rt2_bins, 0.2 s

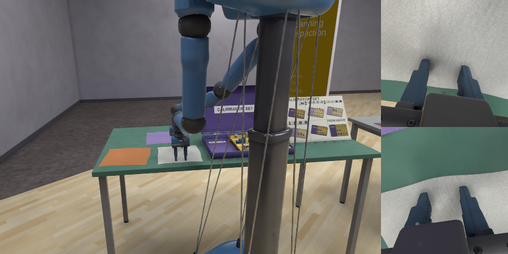R 552 -24 13, 0 0 -100, -50 -86 0, 41. L 386 72 13, 0 0 -100, -50 -87 0, 41. Base. Camera -723 851 594, 76 -58 -29, -61 -79 -1

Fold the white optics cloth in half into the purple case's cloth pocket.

0 128 128 128 128 128 128 144 128 128 128 128 128 128 147 128 128 128
